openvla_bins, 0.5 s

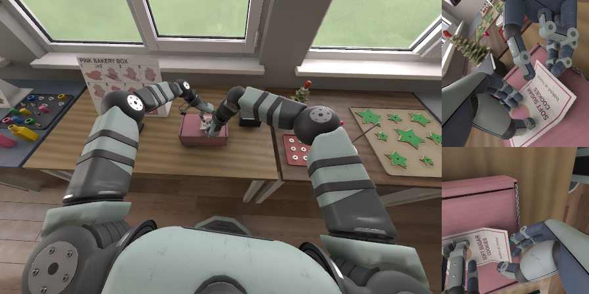R -59 -95 692, -58 -25 78, 3 95 33, 19, tips 13 23 105, 22 58 106, 5 53 105, -8 35 50. L -64 -134 746, 1 57 82, -100 5 -3, 28, tips 13 -19 104, 18 -60 105, 4 -59 105, -11 -61 102. Base. Head 7 58. Camera 661, 0 -53 -85

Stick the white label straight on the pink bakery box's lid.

139 153 113 128 128 128 59 128 130 128 127 126 127 129 126 129 128 127 130 128 128 128 128 128 128 97 128 128 128 128 128 128 128 126 128 128 128 128 128 128 128 128 128
